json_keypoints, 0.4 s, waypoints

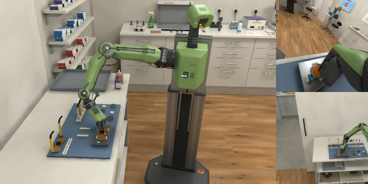R 410 -439 51, -7 10 -99, 58 82 4, 0, tips 21 44 80, 18 45 124, 6 43 74, -10 40 66. Base. Camera 1526 34 915, -86 -21 -46, -24 97 1
{"arm": {"points": [418.3, -451.3, 169.8, 404.2, -447.7, 50.2, 415.7, -431.3, 51.0], "thumb": [20.9, 43.9, 80.3], "index": [17.7, 45.1, 123.6], "middle": [5.7, 43.2, 74.1], "ring": [-9.8, 40.4, 65.9]}, "base": [0.0, 0.0, 0.000]}

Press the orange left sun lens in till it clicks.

{"arm": {"points": [418.5, -454.6, 166.3, 403.3, -449.4, 46.9, 414.4, -432.8, 47.9], "thumb": [20.7, 43.9, 81.2], "index": [17.0, 47.8, 124.9], "middle": [5.7, 43.2, 74.0], "ring": [-9.8, 40.4, 65.8]}}
